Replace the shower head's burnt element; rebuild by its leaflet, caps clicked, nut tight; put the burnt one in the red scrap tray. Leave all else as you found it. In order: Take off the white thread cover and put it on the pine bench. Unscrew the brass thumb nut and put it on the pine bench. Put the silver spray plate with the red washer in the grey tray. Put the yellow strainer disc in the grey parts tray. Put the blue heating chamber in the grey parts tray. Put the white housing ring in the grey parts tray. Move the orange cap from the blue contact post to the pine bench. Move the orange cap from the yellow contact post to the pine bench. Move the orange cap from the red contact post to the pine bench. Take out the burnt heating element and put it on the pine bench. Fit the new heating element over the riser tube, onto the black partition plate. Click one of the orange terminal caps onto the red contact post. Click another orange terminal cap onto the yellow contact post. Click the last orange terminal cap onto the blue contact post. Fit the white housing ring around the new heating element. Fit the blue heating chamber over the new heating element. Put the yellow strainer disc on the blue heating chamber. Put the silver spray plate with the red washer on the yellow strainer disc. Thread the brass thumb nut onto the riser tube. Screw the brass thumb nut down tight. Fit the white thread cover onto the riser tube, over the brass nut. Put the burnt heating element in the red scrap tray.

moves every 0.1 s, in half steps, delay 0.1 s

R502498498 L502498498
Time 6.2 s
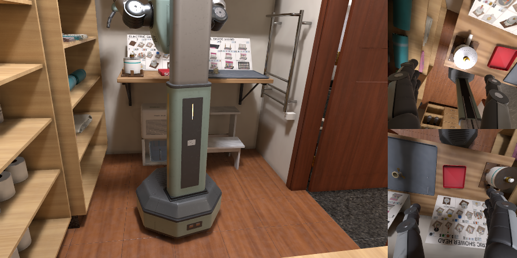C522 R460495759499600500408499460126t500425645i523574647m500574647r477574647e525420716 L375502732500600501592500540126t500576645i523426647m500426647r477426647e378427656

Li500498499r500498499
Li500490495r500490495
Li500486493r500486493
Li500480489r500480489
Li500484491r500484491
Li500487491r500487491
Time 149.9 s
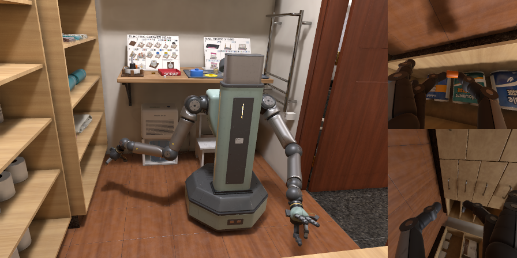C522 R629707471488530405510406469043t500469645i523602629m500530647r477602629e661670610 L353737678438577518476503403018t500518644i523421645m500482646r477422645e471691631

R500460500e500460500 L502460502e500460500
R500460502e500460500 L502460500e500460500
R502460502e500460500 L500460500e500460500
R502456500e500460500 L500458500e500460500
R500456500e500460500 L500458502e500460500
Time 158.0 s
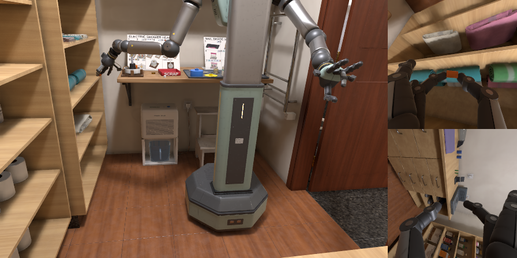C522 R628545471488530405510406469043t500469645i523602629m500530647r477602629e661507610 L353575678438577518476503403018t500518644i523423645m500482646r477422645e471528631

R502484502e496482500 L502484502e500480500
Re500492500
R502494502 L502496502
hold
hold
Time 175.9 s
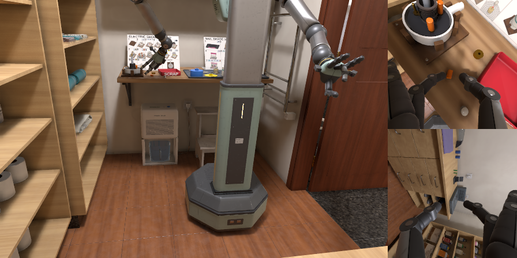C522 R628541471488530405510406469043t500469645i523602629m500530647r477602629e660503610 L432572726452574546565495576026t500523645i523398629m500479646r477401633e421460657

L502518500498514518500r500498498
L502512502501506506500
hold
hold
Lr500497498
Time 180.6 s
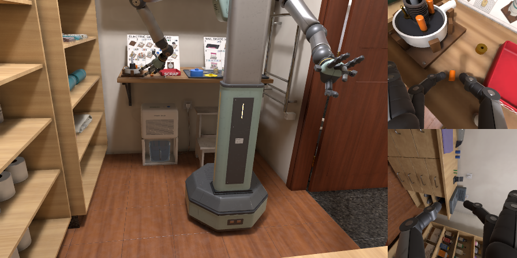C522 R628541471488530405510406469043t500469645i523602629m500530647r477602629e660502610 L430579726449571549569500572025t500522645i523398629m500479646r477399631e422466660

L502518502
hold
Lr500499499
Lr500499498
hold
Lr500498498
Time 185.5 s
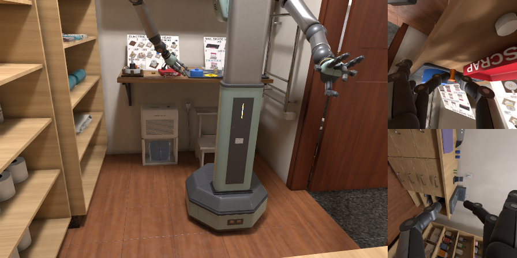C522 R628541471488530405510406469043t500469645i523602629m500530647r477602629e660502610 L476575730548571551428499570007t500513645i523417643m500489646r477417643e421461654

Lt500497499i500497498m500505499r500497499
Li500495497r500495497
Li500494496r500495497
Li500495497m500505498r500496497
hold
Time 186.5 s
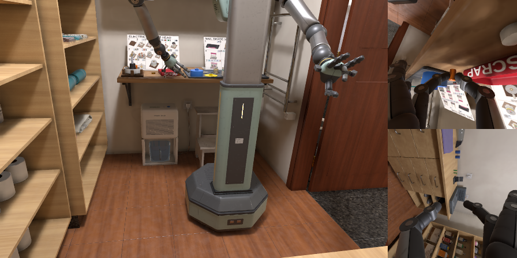C522 R628541471488530405510406469043t500469645i523602629m500530647r477602629e660503610 L476577730549571551428500570008t500514645i523410638m500489647r477409638e421463655

hold
L502506502
L502512502
L502516500
L502514500
L502508502
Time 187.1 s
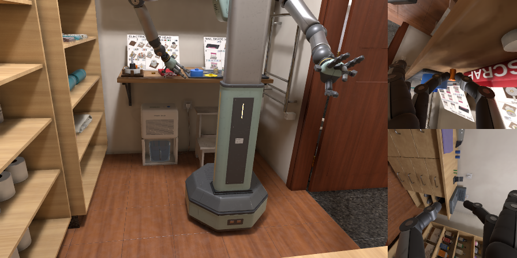C522 R628541471488530405510406469043t500469645i523602629m500530647r477602629e660503610 L476580729549571551428500570008t500514645i523409638m500489647r477409638e422464656

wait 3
L502500500
hold
hold
Lt500498499m500504498
Lt500499500m500501500
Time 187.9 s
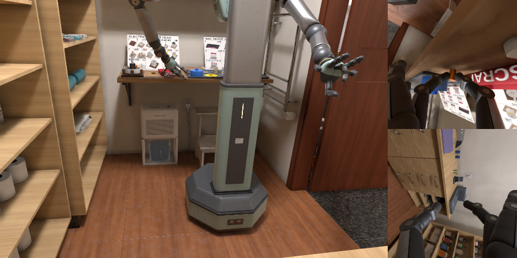C522 R628541471488530405510406469043t500469645i523602629m500530647r477602629e660503610 L476581730549571551428500570008t500514645i523409638m500489647r477409638e422465657

Lt500501500m500499500
hold
Lt500501500m500499500
Lt500501500m500499500
Lt500503500m500497500
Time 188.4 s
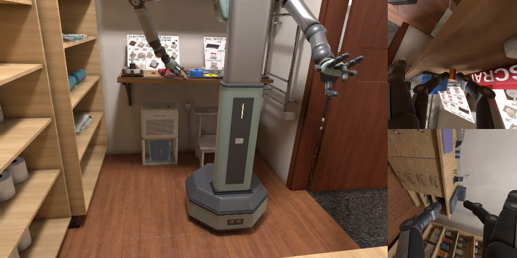C522 R628541471488530405510406469043t500469645i523602629m500530647r477602629e660503610 L476581729549571551428500570011t500515645i523409638m500487647r477409638e422465657

Lt500506500i500496497m500494500r500496497
Li500492494m500494500r500492494
Li500491493r500491493
Li500492494r500492494
Lr500495496
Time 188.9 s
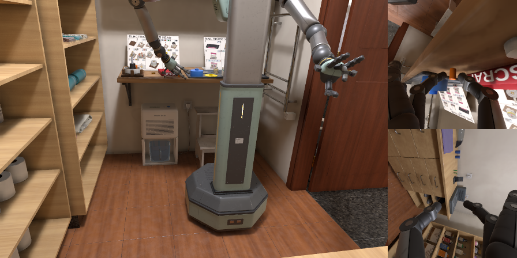C522 R628541471488530405510406469043t500469645i523602629m500530647r477602629e660503610 L476581730549571551428500570022t500521645i523402633m500481647r477402633e422465657

Li500497497
Lr500499499
Li500499499
Lr500499499
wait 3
L502494502
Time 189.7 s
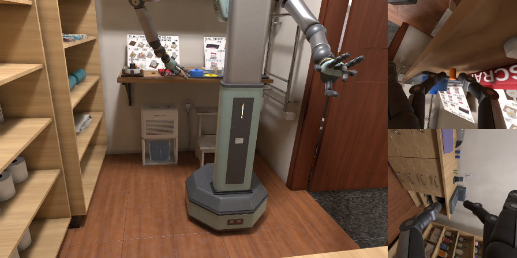C522 R628541471488530405510406469043t500469645i523602629m500530647r477602629e660503610 L476581730549571551428500570023t500521645i523398629m500480647r477398629e422465657

L502486502
L502478502
L502472502
L502470502
L502474500
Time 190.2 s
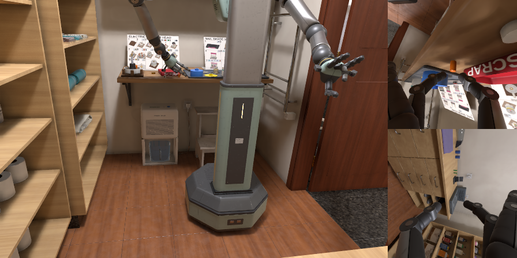C522 R628541471488530405510406469043t500469645i523602629m500530647r477602629e660503610 L476576730549571551428500570023t500521645i523398629m500480647r477398629e421463654

L502484500
hold
hold
hold
L478482501482484496500t500501500m500499500
L449462502463464490500
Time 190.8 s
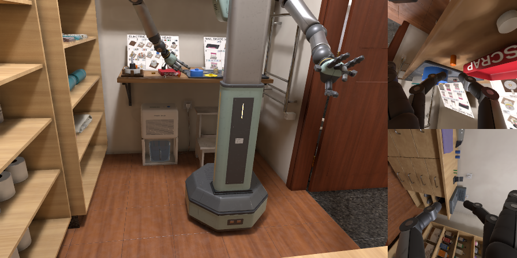C522 R628541471488530405510406469043t500469645i523602629m500530647r477602629e660503610 L476573730549571551428500570023t500521645i523398629m500480647r477398629e420460652

L417454504449446486500
L395458504441432487500
L380462506439422489500
L376466505441418491500
L376468505444416495500
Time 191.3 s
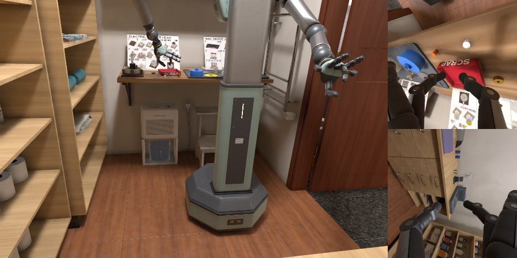C522 R628541471488530405510406469043t500469645i523602629m500530647r477602629e660503610 L452563730534586537406531516025t500522646i523398629m500480647r477397629e419452646

L378472506447414502500
L376476505453412506500e499500556
L378480506457410509500
L382488506464412514500
L395500504470420517500
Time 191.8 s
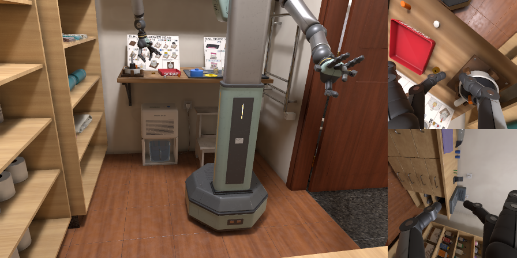C522 R628541471488530405510406469043t500469645i523602629m500530647r477602629e660503610 L417556730513598513431518430025t500522646i523398629m500479647r477397629e419451656

L431518504480446514500
L471534503489474509500
L494526499
hold
hold
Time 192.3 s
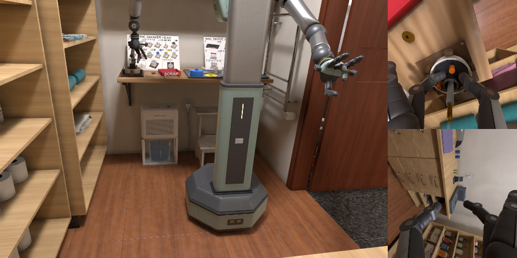C522 R628541471488530405510406469043t500469645i523602629m500530647r477602629e660503610 L401560731501600500466500406025t500522646i523398629m500479647r477397629e422455669

hold
hold
hold
hold
hold
hold
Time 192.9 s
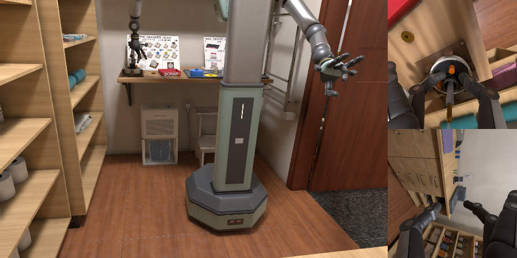C522 R628541471488530405510406469043t500469645i523602629m500530647r477602629e660503610 L401560731501600500466500406025t500522646i523398629m500479647r477397629e422455669

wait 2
L502512502
L502526504t500497500m500502500
L502530502t500493500m500506500
L502526500
L502514500t500493500m500506500
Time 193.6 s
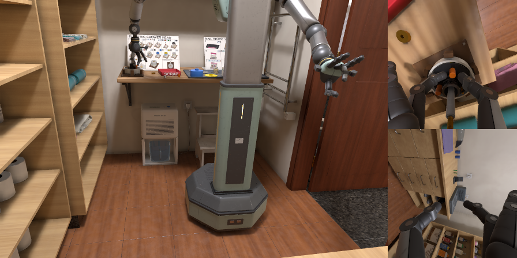C522 R628541471488530405510406469043t500469645i523602629m500530647r477602629e660503610 L401566731501600500466500406017t500518646i523398629m500483647r477397629e423458671

Lt500493499m500506499
Lt500494500m500506500
Lt500498499m500502499
Lt500495498i500502502m500507497r500502502
Lt500492496i500505504m500512494r500506505
Lt500491496i500506505m500514494
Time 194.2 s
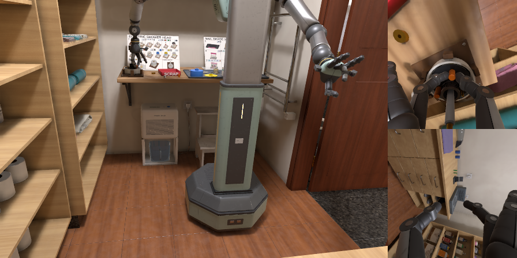C522 R628541471488530405510406469043t500469645i523602629m500530647r477602629e660503610 L401567731500600500466500406010t500514646i523398630m500487647r477398630e423458672

Lt500491496i500506505r500506505
Lt500491496i500506505r500506505
Li500507505r500506505
Li500507505r500507505
Li500507504
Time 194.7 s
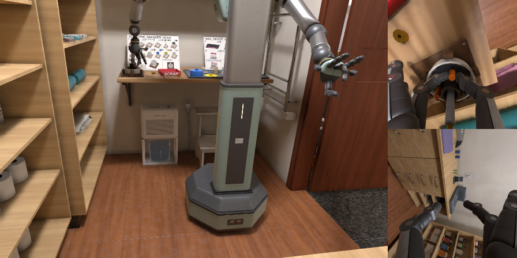C522 R628541471488530405510406469043t500469645i523602629m500530647r477602629e660503610 L401567731501600500466500406008t500513645i523406636m500487646r477406636e423458672

L504494500i500507504
Li500507504r500503502
Li500507504r500504502
Li500507504
hold
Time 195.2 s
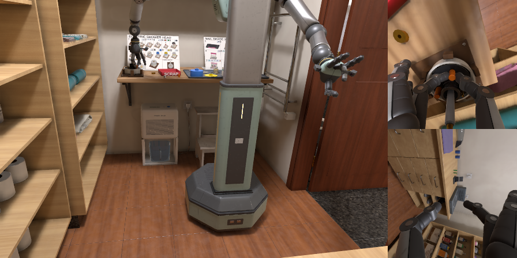C522 R628541471488530405510406469043t500469645i523602629m500530647r477602629e660503610 L401567731501600500466500406008t500513645i523417643m500487646r477413641e423458671

Li500503501r500503502
Lt500486493i500500499m500521490r500503501
L504494500t500479490i500499499m500530484
L504492500t500479489i500499500m500530483r500501500
L504488500r500503501
L502486500i500502501r500504502
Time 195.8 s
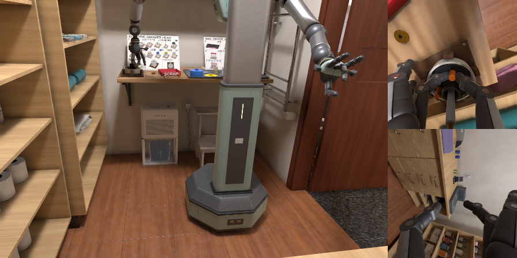C522 R628541471488530405510406469043t500469645i523602629m500530647r477602629e660503610 L401567731501600500466500406007t500513645i523420644m500488646r477418643e423458671

L502484500
L502482500
L502476500
L502476500
hold
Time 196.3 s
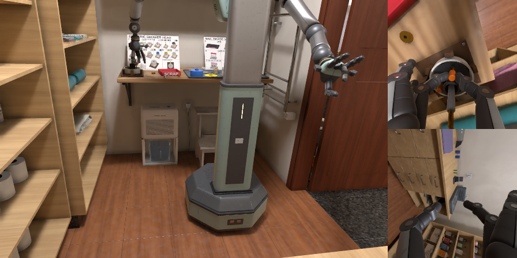C522 R628541471488530405510406469043t500469645i523602629m500530647r477602629e660503610 L401562731501600500466500406006t500512644i523423645m500488646r477422645e423456670

hold
hold
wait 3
L500500498
hold
hold
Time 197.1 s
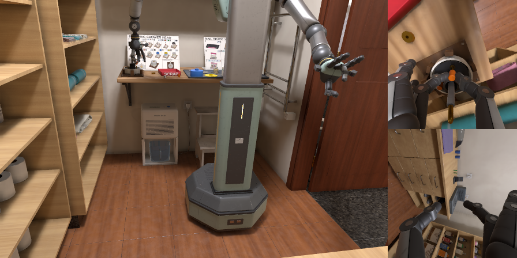C522 R628541471488530405510406469043t500469645i523602629m500530647r477602629e660503610 L401561731501600500466500406006t500512644i523423645m500488646r477422645e422456669

hold
L518496514500488500500t500483492m500526486
L539496529500478500500t500485493m500523488
L559506543500468502500t500486494m500521490
L570522553498458502500t500487495m500520491e519514547
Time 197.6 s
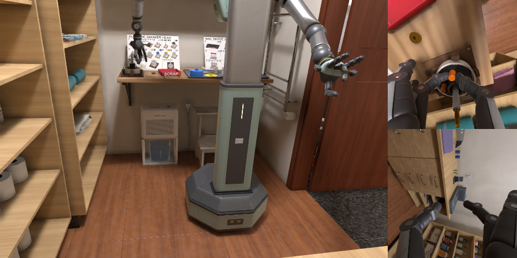C522 R628541471488530405510406469043t500469645i523602629m500530647r477602629e660503610 L408561736500600500480500402007t500512644i523423645m500488646r477422645e424457673

L570542553500454500500t500488495m500519491
L559556545500458500500m500518492
L533552524500470500500t500489495
L515540510500482500500m500517492
L504522500500492500500
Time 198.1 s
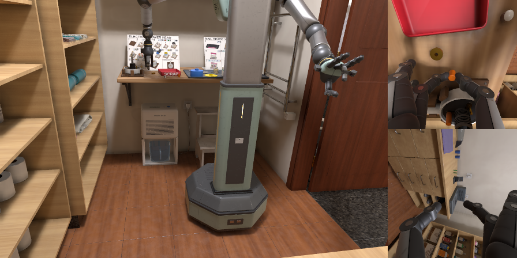C522 R628541471488530405510406469043t500469645i523602629m500530647r477602629e660502610 L420573745500600499512499401007t500513645i523422645m500488646r477422645e429463683

L502506500502498500500m500517493
Lt500489496
hold
Lt500490496
hold
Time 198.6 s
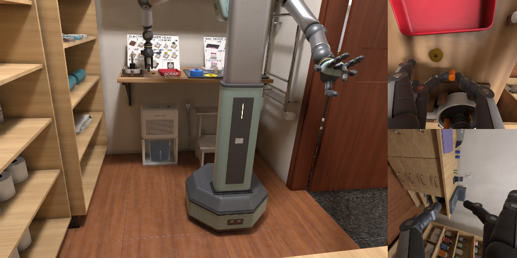C522 R628541471488530405510406469043t500469645i523602629m500530647r477602629e660502610 L421575746500600500514500401008t500513645i523422645m500487647r477422645e430465683

L502502500
L502514500
L502522498t500495498m500509497
L502522498t500499500m500501500
L504518500t500501500m500499500
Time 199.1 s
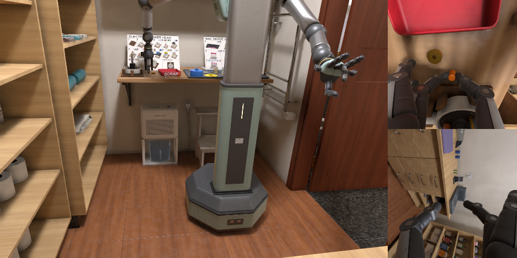C522 R628541471488530405510406469043t500469645i523602629m500530647r477602629e660502610 L420579745500600500514500401008t500513645i523422645m500487647r477422645e431467684

Lt500501500
Lt500501500m500500499
Lt500501500m500499500
Lt500505500i500498499m500495500r500498499
Lt500510499i500487493m500491499r500487493
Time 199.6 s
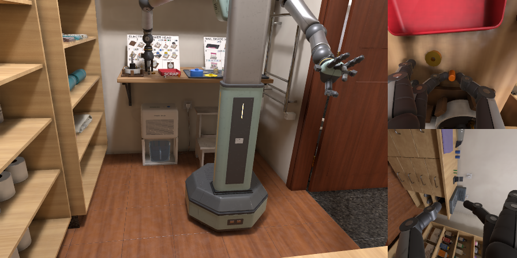C522 R628541471488530405510406469043t500469645i523602629m500530647r477602629e660502610 L421580746500600500514500401012t500515645i523422645m500485647r477422645e431468685

Lt500508500i500483491m500494500r500486492
Lt500505500i500484490m500497500r500486492
Li500487491r500487491
L500486500500498500500i500495495r500489492
L500462500500496500500i500495496r500492493
